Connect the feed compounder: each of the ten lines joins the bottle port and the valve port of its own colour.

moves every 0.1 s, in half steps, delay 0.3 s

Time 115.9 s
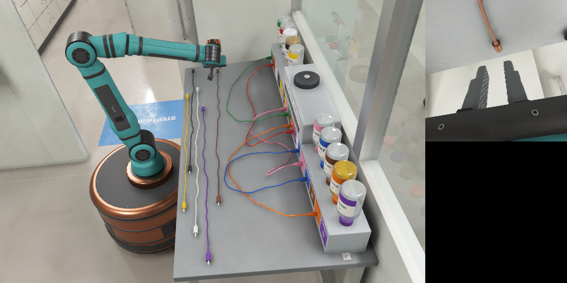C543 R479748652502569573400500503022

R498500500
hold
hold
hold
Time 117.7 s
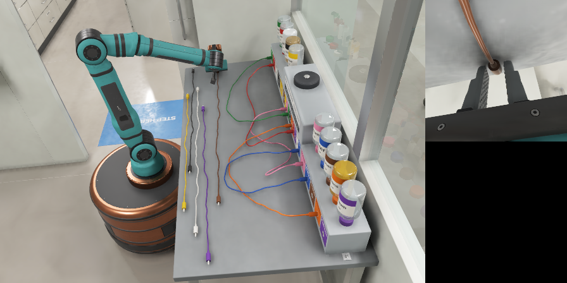C543 R479759663500568573400500500022

hold
hold
hold
hold
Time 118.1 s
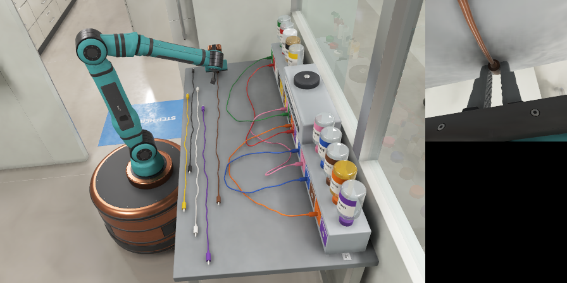C543 R479759663500568573400500500013

hold
hold
R498498498
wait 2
R500482498500502500500
R504462496500504500500
R518430492500514500500
R534408484500524500500
R561404471500540500500
R586414457500554500500
R604436444500564498500
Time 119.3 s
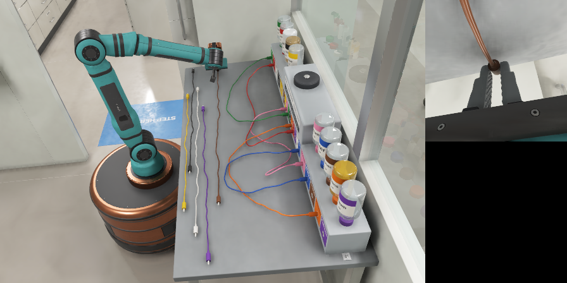C543 R480755663502568573400500502013

R614456436500568498500
R618474425501570498500
R621486413501570497500
R614492392499570498500
